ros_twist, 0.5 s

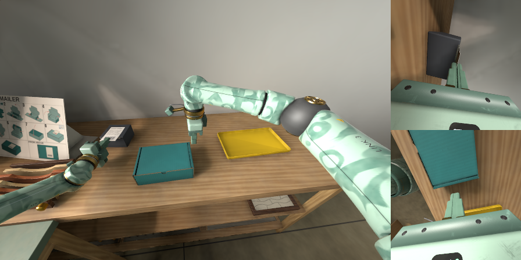R 548 -72 151, -1 1 -100, 100 -4 -1, 0. L 692 330 80, 98 -15 -9, 9 0 100, 0. Base. Head -10 39. Camera 170 -14 517, 77 -13 -63, -17 -99 0

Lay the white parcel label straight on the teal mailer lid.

right_twist: {linear: {x: 0.000, y: 0.000, z: 0.000}, angular: {x: 0.00, y: 0.00, z: 0.00}}
right_gripper: {position: 0.000}
left_twist: {linear: {x: -0.062, y: 0.004, z: 0.099}, angular: {x: 0.02, y: 0.08, z: 0.00}}
left_gripper: {position: 0.000}
cmd_vel: {linear: {x: 0.000, y: 0.000}, angular: {z: 0.000}}
head: {pan: 0.00, tilt: 0.00}
